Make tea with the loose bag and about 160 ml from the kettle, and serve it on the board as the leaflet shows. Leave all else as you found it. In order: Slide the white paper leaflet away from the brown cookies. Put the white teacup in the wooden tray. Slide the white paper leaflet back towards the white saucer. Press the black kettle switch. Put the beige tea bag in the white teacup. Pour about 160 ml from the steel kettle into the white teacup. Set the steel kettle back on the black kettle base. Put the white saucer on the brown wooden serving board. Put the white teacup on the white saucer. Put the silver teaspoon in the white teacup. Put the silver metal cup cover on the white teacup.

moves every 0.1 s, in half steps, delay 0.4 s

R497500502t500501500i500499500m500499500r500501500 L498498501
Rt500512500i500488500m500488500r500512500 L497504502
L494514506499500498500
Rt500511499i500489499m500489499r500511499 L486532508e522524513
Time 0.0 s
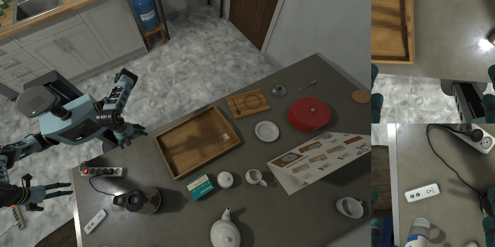C564 R332675254500600500587500550112t519434631i519566631m481566631r481434631e274651293 L408683321500600500413500450112t519566631i519434631m481434631r481566631e401656392

Rt500511499i500490499m500490499r500510499 L477552509500500496500e534540514
Rt500512500i500489500m500489500r500511500 L467578511499500494500e548558513
Rt500513500i500488500m500488500r500512500 L459604509499500491500e554572512
Rt500513500i500488500m500488500r500512500 L462620514498500489500e554582516
Rt500511500i500488500m500488500r500512500 L470628523498500489500e553588522
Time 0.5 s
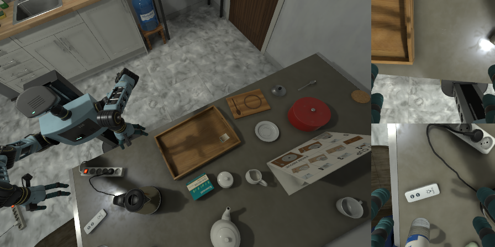C564 R332675254500600500587500550085t519450631i519551631m481551631r481449631e274651293 L407687322501600500413500450112t519566631i519434631m481434631r481566631e403659394

Rt500505500i500490500m500490500r500510500 L491626543497500490500
Rt500503500i500495500m500495500r500505500 L513620564497500490500
Ri500499500m500499500r500501500 L533610585498500492500
Rt500508499i500490498m500490498r500510498 L547596600498500492500
Rt500501500i500498500m500498500r500502500 L550582606499500494500
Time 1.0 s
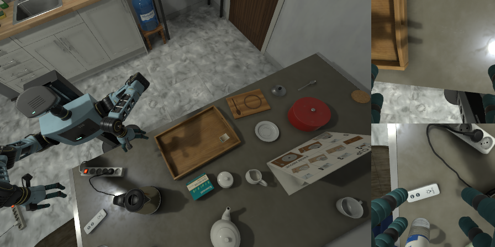C564 R332675254500600500587500550051t519468631i519534631m481534631r481466631e274651293 L402709325508600499414506450112t519566631i519434631m481434631r481566631e413674397

Rt500507499i500488498m500488498r500512498 L549568604
Rt500497501i500502501m500502501r500498501 L543558598501500495500e473626579
L538552589501500495500
L535548584501502495500
Ri500503500m500503500r500497500 L531542582502506496500e447574567
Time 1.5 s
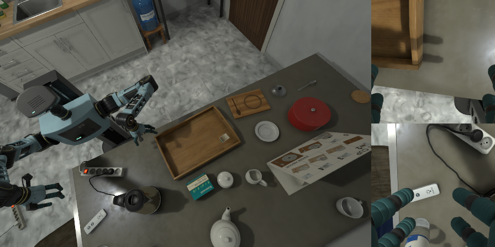C564 R332675254500600500587500550035t519474630i519525630m481525630r481475630e273651293 L411729344512599496414509450112t519566631i519434631m481434631r481566631e416699415

L526532578503516501500e443552567
L525518576501528506500e442534563
L523500573500542512500e446516558
L522484571500556516500e454496551
L518478573501566521500e458478546
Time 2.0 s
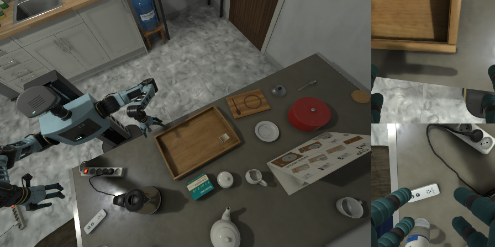C564 R332675254500600500587500550044t519470632i519530631m481530631r481470631e274652293 L416737358514599496413510452112t519566631i519434631m481434631r481566631e407718428

L518480576503572524500e461464544
L517492583504574526500e459458544
L517506590508574525500e455454546
L515526598510576524500e451450543
L511542608512576523500e446442542
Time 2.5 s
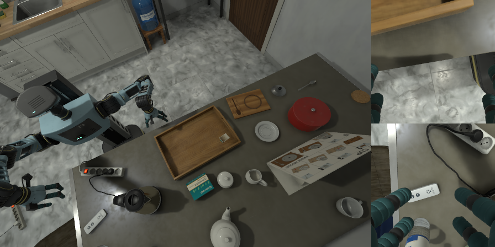C564 R332675254500600500587500550045t519470632i519530631m481530631r481470631e274652293 L420735373499600493400498490112t519566631i519434631m481434631r481566631e397718438

L507562612516576523500e445434540
L503576613518578522500e447424532
L497594611521580520500e456408520
L492608607525582518500e465410512
L487622599527584514500e485426498
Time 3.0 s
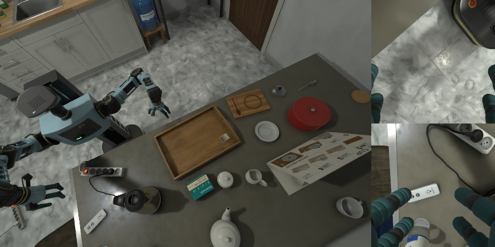C564 R332675254500600500587500550045t519470632i519530631m481530631r481470631e274652293 L423742393481598504409481538112t519566631i519434631m481434631r481566631e387709447

L484632586529584513500e502450492
L482644571530586510500e523472484
L483650557530586507500e545488473
L484656540530586503500e564500463
L489660528531586500500e584520449
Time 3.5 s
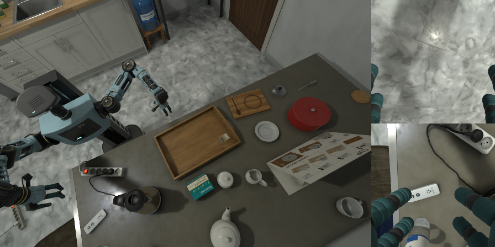C564 R332675254500600500587500550045t519470632i519530631m481530631r481470631e274652293 L422761411479594528439465571112t519566631i519434631m481434631r481566631e381694449

L493660516528586497500
L501662509527588495500
L506658506527588491500
L509654506525588487500
L511646510523586484500
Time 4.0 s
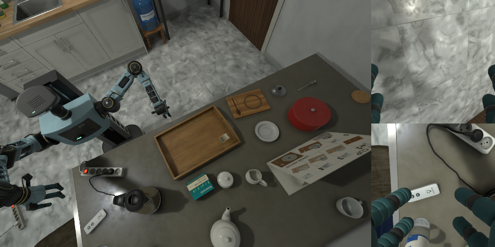C564 R332675254500600500587500550045t519470632i519530631m481530631r481470631e274652293 L421793420501583556488445583112t519566631i519434631m481434631r481566631e394695442

L512638516520586483500
L510622517517580482500e536612406
L507604519513570483500
L500580516508556486500
L498556513505540490500
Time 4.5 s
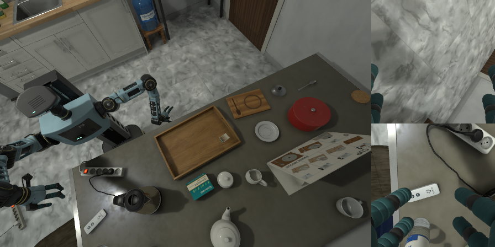C564 R332675254500600500587500550045t519470632i519530631m481530631r481470631e274651293 L424819423536572560523431569112t519566631i519434631m481434631r481566631e412710422

L498534508501526495500
L498516504501514497500
L498506501
hold
hold
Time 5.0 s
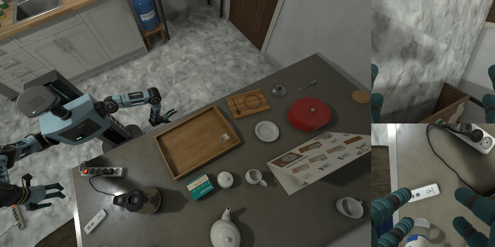C564 R332675254500600500587500550045t519470632i519530631m481530631r481470631e274652293 L426834427562563547539424551112t519566631i519434631m481434631r481566631e414727411

hold
hold
hold
R494498501
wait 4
R497494502e502494499 L498492501e499494503
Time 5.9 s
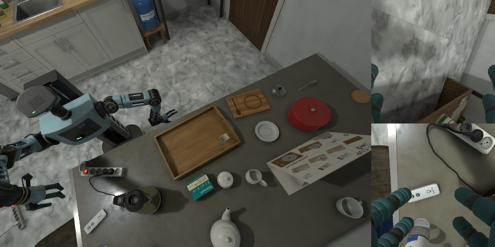C564 R331675254500600500587500550045t519470632i519530631m481530631r481470631e273651293 L426835426563563546540424551112t519566631i519434631m481434631r481566631e413728410

R497480502e502480499 L498478501e499482503
R497464502e502464499 L498462501e499466503
R497454499e502454499 L498454501e500456500
R497456499e502458499 L498456501e499458498
hold
hold
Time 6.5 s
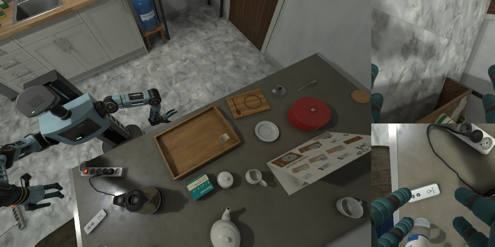C564 R331673254500600500587500550045t519470632i519530631m481530631r481470631e273649293 L426832427563563546540424551112t519566631i519434631m481434631r481566631e413725411

hold
hold
R497498502
hold
hold
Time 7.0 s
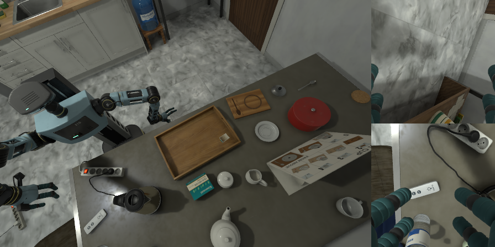C564 R331668254500600500587500550045t519470632i519530631m481530631r481470631e273644293 L426827427563563546540424551112t519566631i519434631m481434631r481566631e413720411

hold
B501504503
B502511508
L500500500 B502519515
B503526521
B504533526
B505540531
B505546536
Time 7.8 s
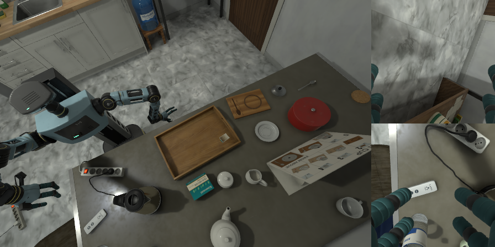C564 R337668256500600500586500552045t519470632i519530631m481530631r481470631e279644294 L428827431562563547538423551112t519566631i519434631m481434631r481566631e416720415

B506552540
B507557544
B507562548
B506565551
B506568553
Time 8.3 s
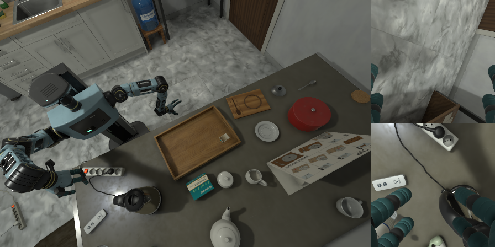C564 R370668270500600500579500561045t519470632i519530631m481530631r481470631e307644302 L440827455556563554532423556112t519566631i519434631m481434631r481566631e430720437

B507570554
B508571555
B507572555
B507571555
B507570554
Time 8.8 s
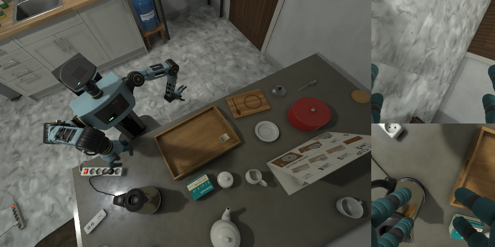C564 R422667305500600500565500576045t519470632i519530631m481530631r481470631e350644321 L454827499544563564521424561112t519566631i519434631m481434631r481566631e446720476

B507567553
B507565551
B506561548
B506556544
B506551539
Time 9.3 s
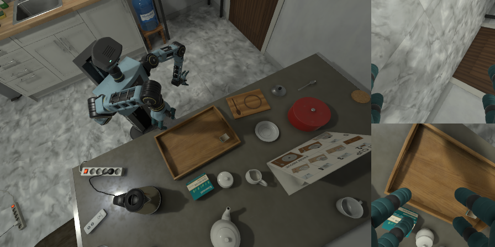C564 R461667343500600500551500586045t519470632i519530631m481530631r481470631e391644349 L459827540532563571510424564112t519566631i519434631m481434631r481566631e456720520

B505545535
B504539530
B504532525
B504525520
B503518514
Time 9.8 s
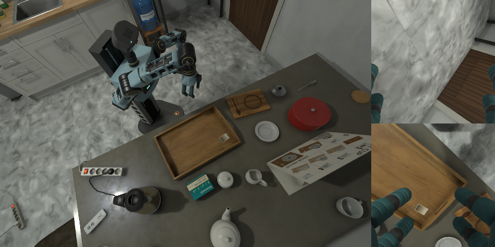C564 R489667381500600500538500593045t519470632i519530631m481530631r481470631e419644376 L457827575521563575500424565112t519566631i519434631m481434631r481566631e457720555

B501510508
B501504502
B505501500
B512503500
B520505500
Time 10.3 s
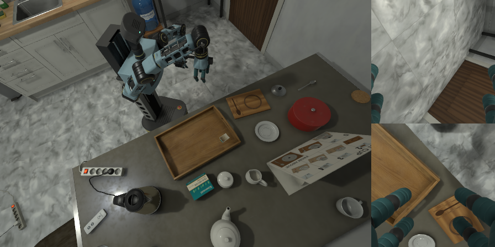C564 R499668399500600500532500595045t519470632i519530631m481530631r481470631e429644389 L455827590516563576496424564112t519566631i519434631m481434631r481566631e456720570

B526507500
B533508500
B539510500
B545511499
B550513499
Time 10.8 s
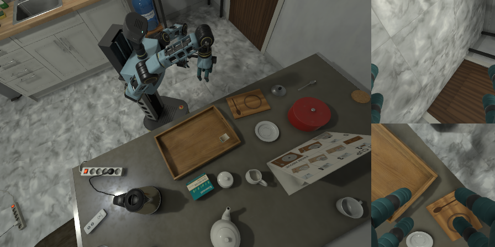C564 R508667398500600500532500595045t519470632i519530631m481530631r481470631e437644389 L463827590516563576496424564112t519566631i519434631m481434631r481566631e463720570

B555514500
B559515500
B563516500
B566517499
B568518499
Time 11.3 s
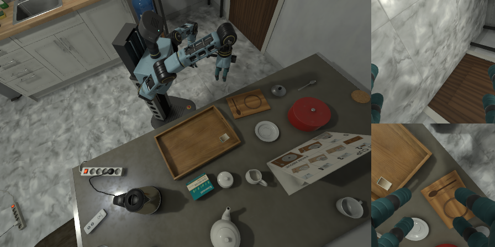C564 R530667396500600500532500595045t519470632i519530631m481530631r481470631e461644387 L486827588517563576496424564112t519566631i519434631m481434631r481566631e487720568

B570518500
B571518500
B572518500
B571518499
B570518499
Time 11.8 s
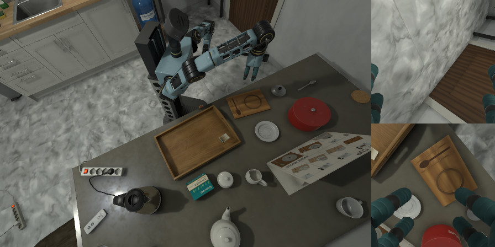C564 R565668393500600500532500595045t519470632i519530631m481530631r481470631e496644384 L521827585517563576496424564112t519566631i519434631m481434631r481566631e522720565

B568517500
B565517500
B562516500
B559515499
B555514500
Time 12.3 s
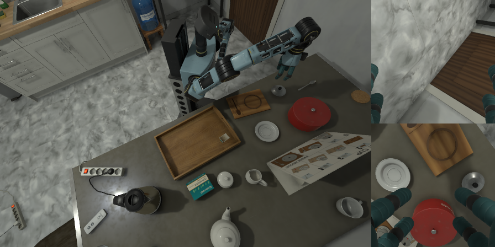C564 R602667390500600500532500595045t519470632i519530631m481530631r481470631e533644381 L558827582517563576496424564112t519566631i519434631m481434631r481566631e560720562

B549513500
B543511500
B538510500
B532508500
B525506500
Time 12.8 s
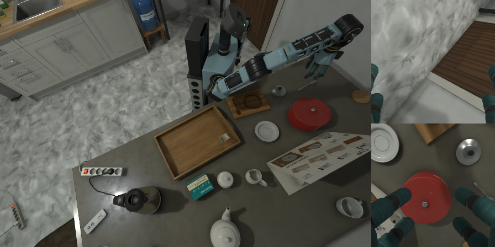C564 R635668388500600500532500595045t519470632i519530631m481530631r481470631e563644379 L591827580517563576496424564112t519566631i519434631m481434631r481566631e590720560

B518504499
B511503500
hold
hold
hold
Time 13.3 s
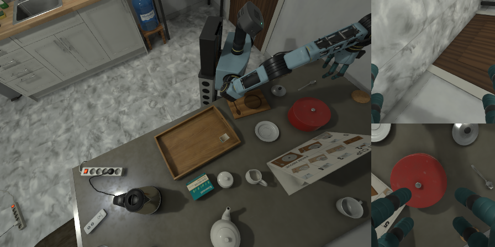C564 R648668387500600500532500595045t519470632i519530631m481530631r481470631e578644378 L604827579517563576496424564112t519566631i519434631m481434631r481566631e605720559

hold
hold
hold
hold
hold
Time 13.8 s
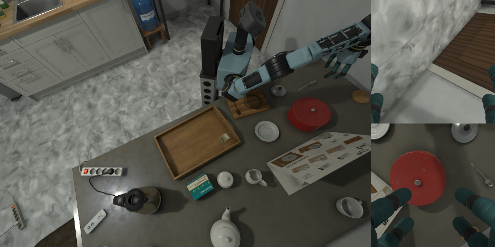C564 R649667387500600500532500595045t519470632i519530631m481530631r481470631e580644378 L605827579517563576496424564112t519566631i519434631m481434631r481566631e606720559

B503496500
B510487500
B517478500
B519476500
B513483499
hold
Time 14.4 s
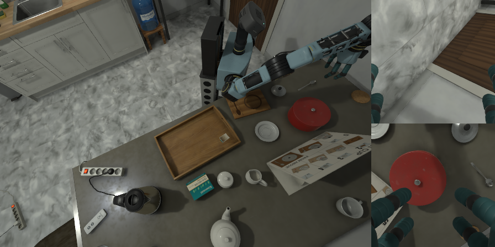C564 R649667386500600500532500595045t519470632i519530631m481530631r481470631e580644375 L606827578517563576496424565112t519566631i519434631m481434631r481566631e607720556

hold
hold
hold
hold
hold
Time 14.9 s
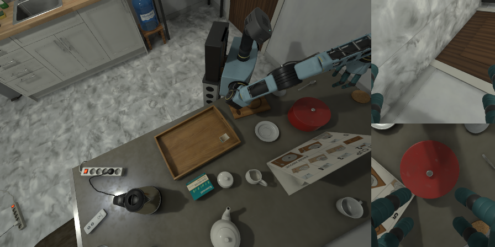C564 R652667376500600500532500595045t519470632i519530631m481530631r481470631e583643367 L609827568517563576496424564112t519566631i519434631m481434631r481566631e610720548

hold
hold
hold
hold
R493504497500506500500
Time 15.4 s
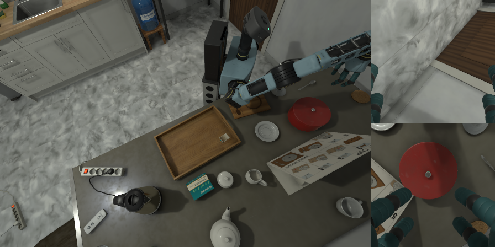C564 R653668376500600500532500595045t519470632i519530631m481530631r481470631e583644367 L609827568517563576496424564112t519566631i519434631m481434631r481566631e610720548

R488510496500512500500
R481520493500524500500e477492470
R472530489500536500500e467490452
R463546485500552500500e457494433
R454558481500566500500e450500418
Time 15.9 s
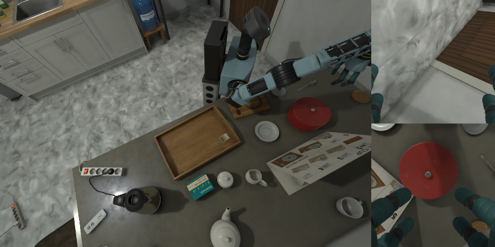C564 R652668376500600500533500594045t519470632i519530631m481530631r481470631e582643367 L609827568517563576496424564112t519566631i519434631m481434631r481566631e610720548

R444568478500580500500e449510407
R440572478502586499500e449520404
R437576477502592499500e451530403
R436578475502592499500e457540405
R436580475500594500500e457542414
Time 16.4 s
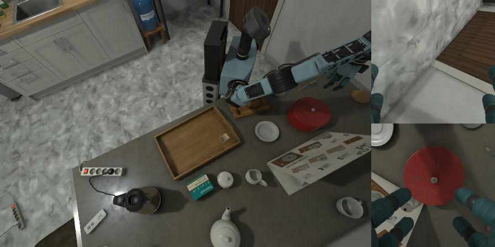C564 R647676374500600500559501581045t519470632i519530631m481530631r481470631e575642354 L609827568517563576496424564112t519566631i519434631m481434631r481566631e610720548

R436578475501594502500e459546420
R441572475507592503500
R446560476513590506500e460544438
R457544475524584509500e465548442
R464528475533580513500
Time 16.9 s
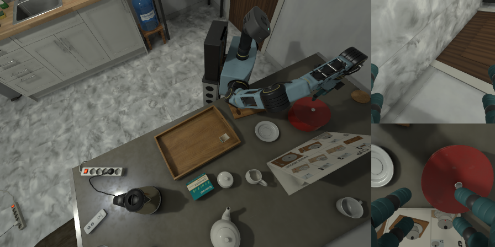C564 R635692369500600500596500528045t519470632i519530631m481530631r481470631e566649337 L609827568517563576496424564112t519566631i519434631m481434631r481566631e610720548

R472510470545572513500e463560443
R477494462556568511500e455570441
R476482444561564508500
R469476425563562504500
R459476401563558499500
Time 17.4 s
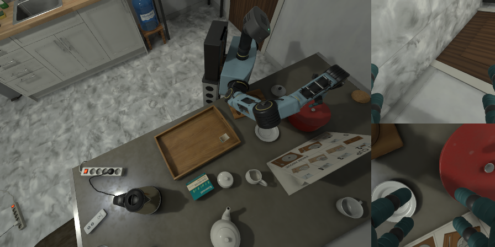C564 R627700364498599515596506474045t519470632i519530631m481530631r481470631e558658325 L609827568517563576496424564112t519566631i519434631m481434631r481566631e610720548

R448476382560554494500
R437478368553550491500
R429482359547546488500
R420486356539540488500
R413490356537536487500
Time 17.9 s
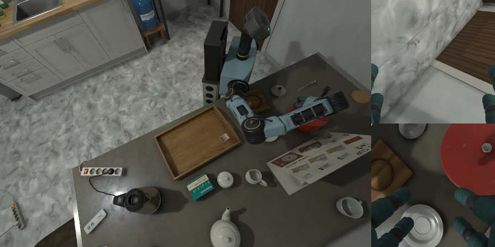C564 R621696351510585552579525444045t519470632i519530631m481530631r481470631e544674314 L609827568517563576496424564112t519566631i519434631m481434631r481566631e610720548

R407496358532532488500
R404498360529532487500
R400502362527532483500
R398506365527532483500
R402512368527534479500
